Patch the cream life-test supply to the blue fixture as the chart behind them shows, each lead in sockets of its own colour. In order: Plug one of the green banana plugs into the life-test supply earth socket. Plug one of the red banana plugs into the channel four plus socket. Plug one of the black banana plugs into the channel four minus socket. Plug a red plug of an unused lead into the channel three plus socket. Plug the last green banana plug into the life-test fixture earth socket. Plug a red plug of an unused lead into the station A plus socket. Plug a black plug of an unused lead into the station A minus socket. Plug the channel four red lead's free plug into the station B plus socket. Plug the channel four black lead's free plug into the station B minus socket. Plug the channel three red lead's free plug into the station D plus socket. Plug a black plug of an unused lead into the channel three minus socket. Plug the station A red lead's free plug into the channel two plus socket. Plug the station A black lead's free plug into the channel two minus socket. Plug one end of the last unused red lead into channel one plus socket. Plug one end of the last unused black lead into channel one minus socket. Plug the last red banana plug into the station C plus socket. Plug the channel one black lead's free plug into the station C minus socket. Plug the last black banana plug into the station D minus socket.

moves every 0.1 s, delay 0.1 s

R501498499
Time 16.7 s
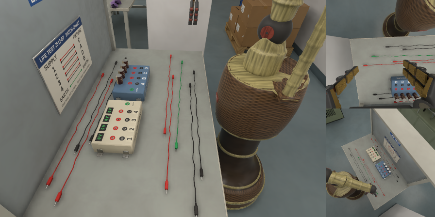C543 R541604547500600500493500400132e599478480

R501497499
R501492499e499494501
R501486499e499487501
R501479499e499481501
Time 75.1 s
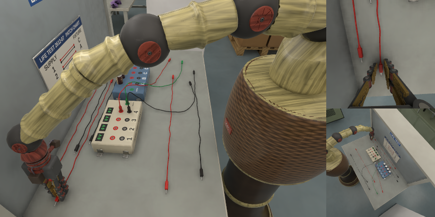C543 R408676331500600492600499492023e494547355

R502502501499500501478
hold
hold
hold
hold
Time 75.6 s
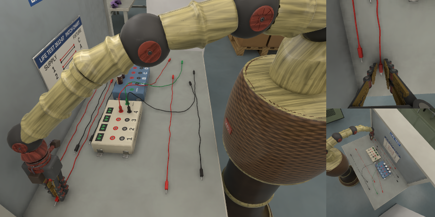C543 R408676331500600491600500492022e494547355

hold
hold
hold
hold
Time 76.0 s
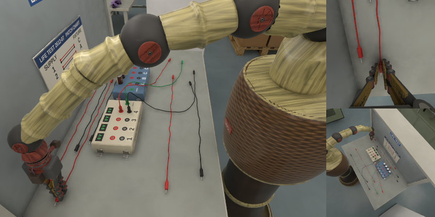C543 R408676331500600491600499492012e494547355

hold
hold
hold
R501491502
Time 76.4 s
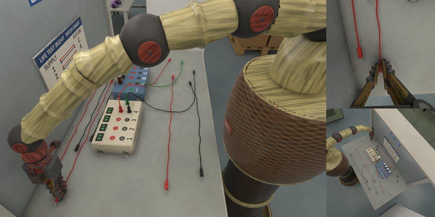C543 R408676331500600491600500492011e494547355

R502480502
R502465501
R505455501
R506447502
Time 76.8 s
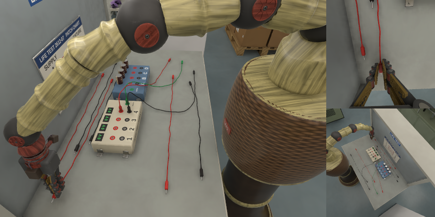C543 R408668331499600491600501492011e494538355

R508444503
R510443504501500499500
R514444506503499500500
R519447510507495503500
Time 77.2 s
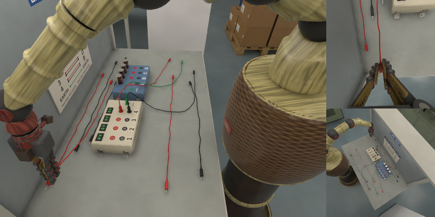C543 R412645332498600492600501492011e497517356

R524451513512492506500
R528457516515491507500
R531464519516491507500
R532472522516491507500
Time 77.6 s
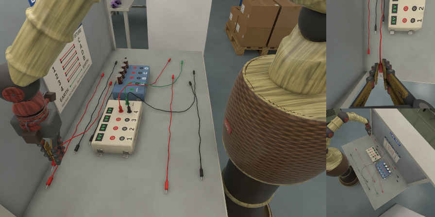C543 R422627338489599507599511504011e507493354

R532477524515491507500
R532482525515491508500
R533485526516491508500
R532488526516491508500
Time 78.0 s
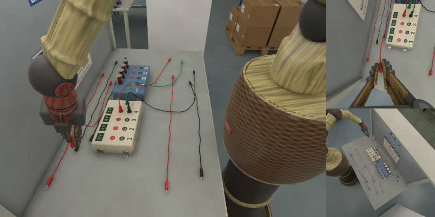C543 R435618348475593525596520520011e520477352

R531490526516491508500e519491495
R530493527515491508500e515494496
R528495528515491508500
R527497529515491508500
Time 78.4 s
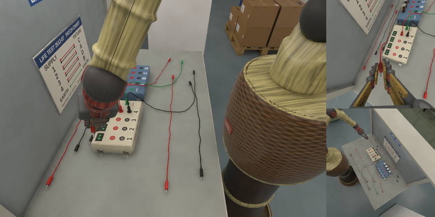C543 R448615358460582540589525538011e530471351

R526498530515491508500
R524501531515491508500
R522503532515491509500
R519506533515491509500
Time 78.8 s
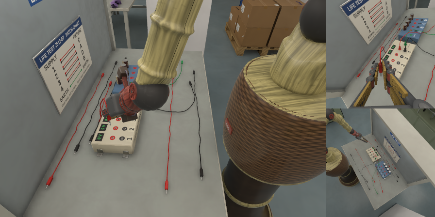C543 R458615371445567550580525554011e536473352

R516508534515491509500
R513511536515492508500
R512513537515492508500
R508516537515491509500
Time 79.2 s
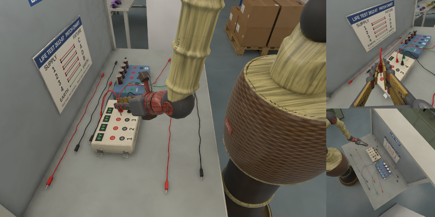C543 R464620385432548555569521569011e535483355

R505519537515490509500
R501523536515491509500
R497527535515491508500
R491532531514491508500
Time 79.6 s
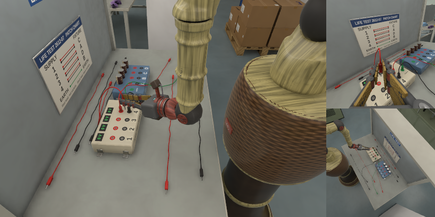C543 R465628400419527553557512581011e527502363

R487534526513492508500
R485534518511493507500
R484531511509494505500
R486527506506497502500
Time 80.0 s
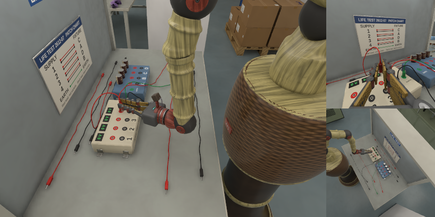C543 R458643409412509546547503588011e519529376

R489522504
R493517502
R495511501
R498505501
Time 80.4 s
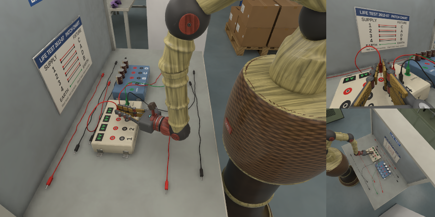C543 R454652410411507545545500589011e517542379

hold
hold
hold
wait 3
R500499500
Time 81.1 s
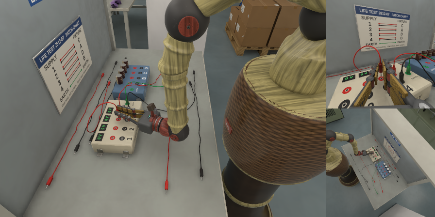C543 R454653410411507545545500589011e517544379

hold
hold
R501498500
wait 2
R500501501
R500504502500500501500
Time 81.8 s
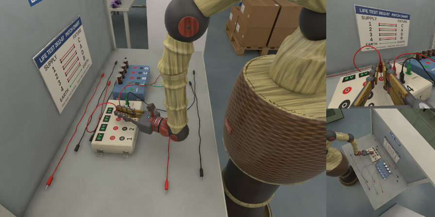C543 R453653410411507545545500589011e517544379

R500505502
R501505501
R501503500
R501503500
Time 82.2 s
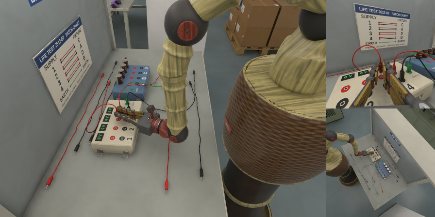C543 R453655410411506545545500589011e517547379

R501502500
R501503500
hold
hold
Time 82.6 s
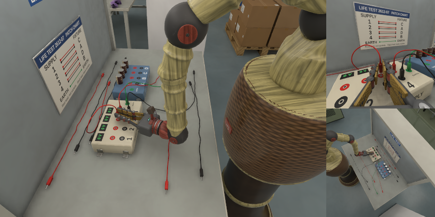C543 R453657410411506546546500589011e517549379

hold
R501502500
R501506500499500499500
R501508500
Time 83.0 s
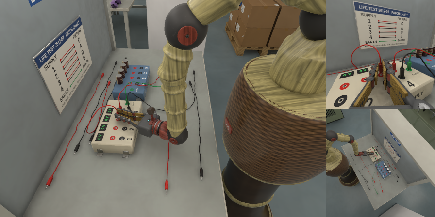C543 R453658410411506545546500589011e517549379

R502509500499499498500
R502509500
R502510500498500497500
R502510500
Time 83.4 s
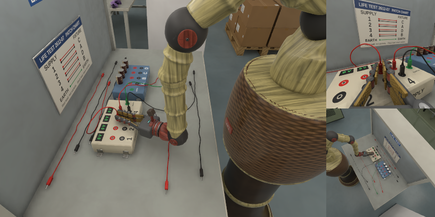C543 R453660410411507545545500589011e517552379

R502512500498500497500
hold
R502511500
R502507500498499497500
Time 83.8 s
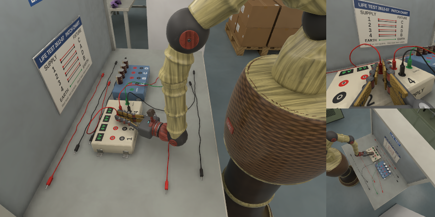C543 R453660410411506546546500589011e516552379

R502503500499499498500
R502500500499499499500
R501497500500499500500
R501496500
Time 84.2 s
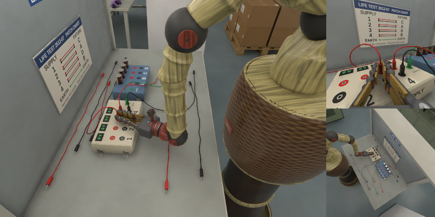C543 R453660410411506545546500589011e516552379

hold
hold
R501496500500500501511
hold
hold
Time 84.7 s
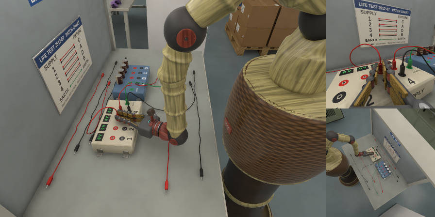C543 R453660410411507545545500589011e517551379

hold
hold
R502500500
R505499498
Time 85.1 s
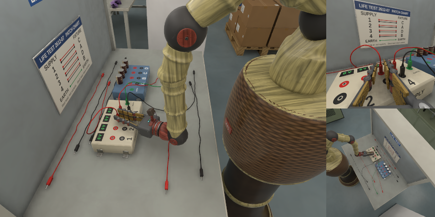C543 R453659410411506545545500589022e517551379

R512498495
R522495490
R530491485500501500500
R533485487499505501500
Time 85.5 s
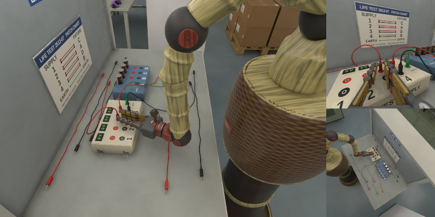C543 R457659408411506545545500589022e518550377

R529476495499512503500
R524473508498517504500
R520477522498519504500
R518485533497520504500
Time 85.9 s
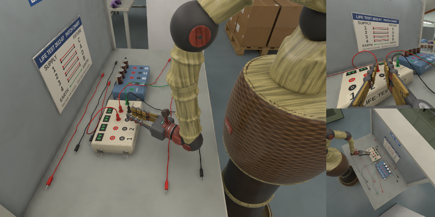C543 R470651406418505557557503582022e520543366

R516490536497520505500
R514492535497520505500
R514494534496520505500
R514495533496520506500
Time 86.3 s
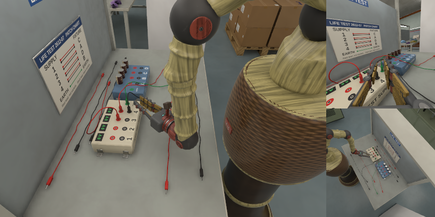C543 R476647418433504574574510566022e519540366

R514496532496520506500
R514497531496519506500
R512497531496519506500
R513498530496519506500
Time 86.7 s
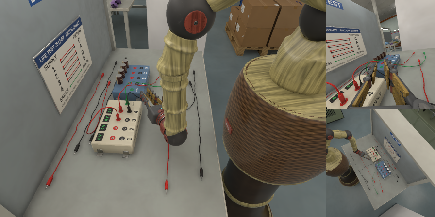C543 R481645431456504590588519543022e517538370

R513498529496519507500
R512498528496519507500
R512498528496518507500
R512499527496518508500
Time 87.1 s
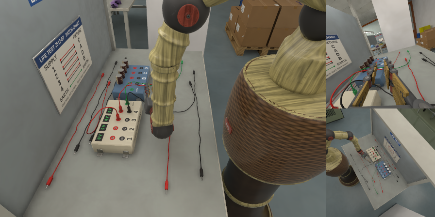C543 R487645444484507598594531513022e515537377

R513499527496518508500
R512499526496518508500
R512499526496517509500
R512499525496517509500
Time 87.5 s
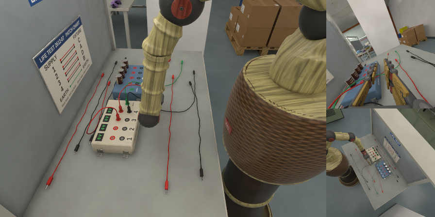C543 R491645456509512599590541487022e514535385

R511499524496517509500
R511499524496517509500
R511499524497517509500
R511499523497517510500
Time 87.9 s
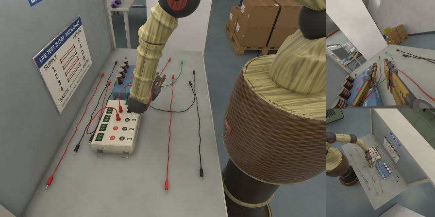C543 R496645466530520593578551463022e513534395

R511500523497516510500
R511499523497516510500
R512499523498516510500
R511499522498516511500
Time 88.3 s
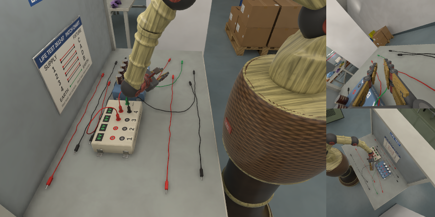C543 R500646477548530582559559444022e514532405

R511500522498516511500
R510500522498516511500
R511500522498516511500
R510500522499516512500
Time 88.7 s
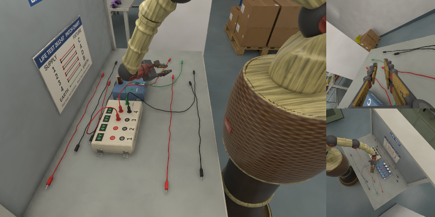C543 R504647487561541568534564431022e516531416

R510500522499515512500
R511500522499515512500
R511500523499515512500
R510500523500516512500
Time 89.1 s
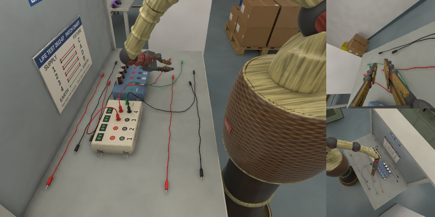C543 R508648497566553553506566425022e520529426

R510501522500516512500
R510501523500515512500
R511501523500515512500
R510501523500515512500
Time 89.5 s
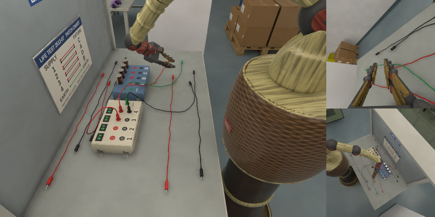C543 R512649507567565537478564427022e525529437

R510501523501515512500
R510501523501515513500
R510501523501515513500
R511501524502514513500
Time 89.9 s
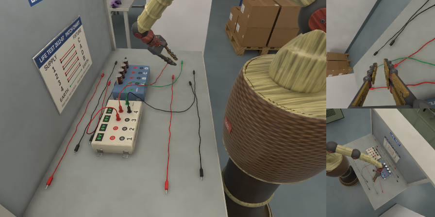C543 R516650517561576523451558435022e531528446

R511502525502514512500
R511502524502515512500
R510503524502515513500
R510501526503515513500
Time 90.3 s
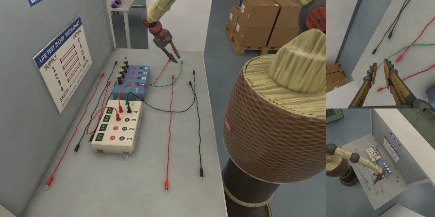C543 R520652528550586512429549449022e539529455

R511502526503514513500
R511504527503514513500
R511504528503514513500
R511504528503515513500
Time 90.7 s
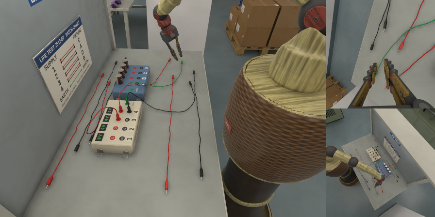C543 R524654540535593506412536468022e547530462

R512505528503515513500
R512506529504514513500
R512507529504514512500
R512508528504513511500
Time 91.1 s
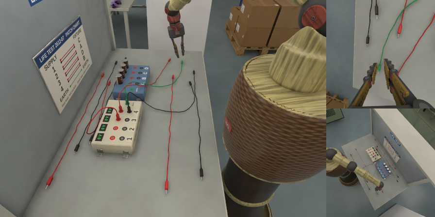C543 R528657552519598504402519490022e556533469

R511509526504511511500
R509510521503509509500
R507510517503508507500
R506512510502505505500
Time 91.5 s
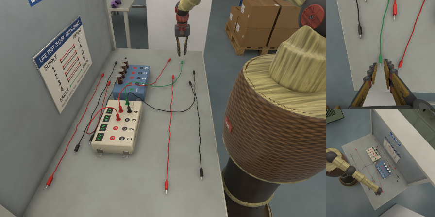C543 R532661563506600506400506506022e563540474

R504511505
R503508501
R502503500501500500500
hold
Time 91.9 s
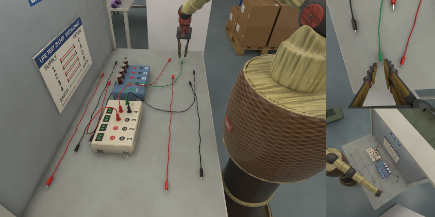C543 R534667567501600508401500511022e565545476

hold
hold
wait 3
R501497497
hold
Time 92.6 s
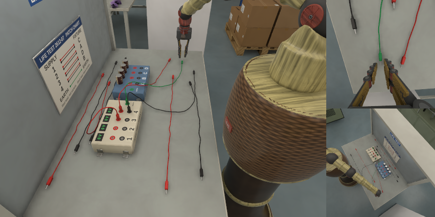C543 R534667568501600508401500512022e565546476

hold
R502498498
hold
hold
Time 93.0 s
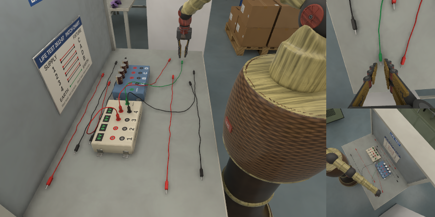C543 R534667567501600508401500512022e565545475

R500504489e500515494
R499511481
R499517481500499500500
R499517489
